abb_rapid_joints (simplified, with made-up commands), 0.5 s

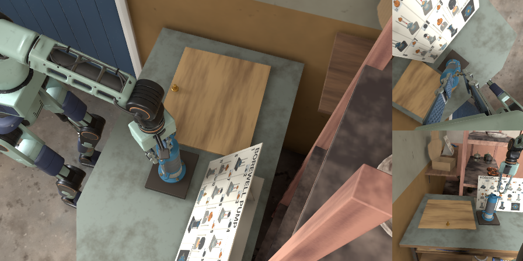R joints 36 39 32 79 -21 68 -145, 578 -158 1075, 0 0 -100, -61 -79 0, 30. Torso joints 416. Base. Camera 799 -537 2054, -13 43 -89, 97 25 -2
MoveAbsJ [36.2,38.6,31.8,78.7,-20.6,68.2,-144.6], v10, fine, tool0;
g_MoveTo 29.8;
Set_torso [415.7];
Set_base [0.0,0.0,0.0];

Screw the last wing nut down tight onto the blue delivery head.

MoveAbsJ [39.4,41.0,37.3,79.5,-25.3,67.8,-169.9], v50, fine, tool0;
g_MoveTo 21.6;
